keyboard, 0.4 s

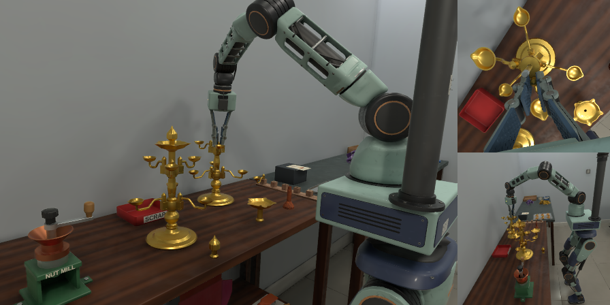R -31 175 1193, -5 99 15, 99 2 15, 11. Base. Camera 413, 1 18 98, 100 -3 0

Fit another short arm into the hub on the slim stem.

> z16
